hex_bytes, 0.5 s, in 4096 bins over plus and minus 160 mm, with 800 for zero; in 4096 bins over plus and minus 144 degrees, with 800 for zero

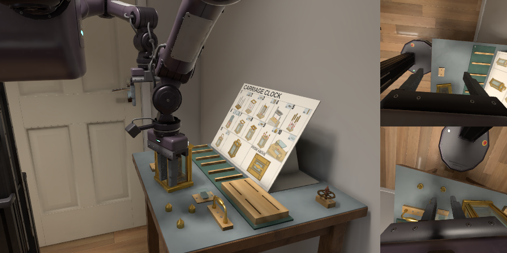R -57 318 620, 0 100 0, -63 0 77, 31. L -153 188 970, 0 100 0, 95 0 33, 91. Base. Camera 411, 0 28 96, 100 0 0

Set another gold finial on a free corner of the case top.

81D7E39BA7FF806793B7B8008008008008008002B1800800800
